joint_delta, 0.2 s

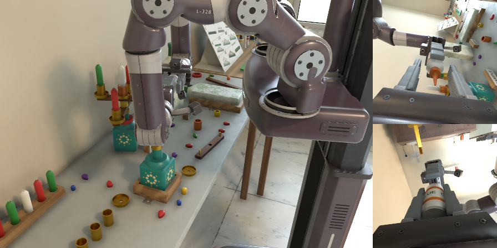R joints 4 44 34 105 -94 -89 -4, 357 12 291, 1 100 -1, -100 1 -1, 35. L joints 14 51 23 110 -104 -89 86, 355 40 292, 0 -100 0, 0 0 -100, 55. Torso joints 809. Base. Camera 211 874 659, 10 -87 -49, -99 -12 2

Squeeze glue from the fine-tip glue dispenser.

R539464502529479555494492 L576508489478424495525500 B500500500
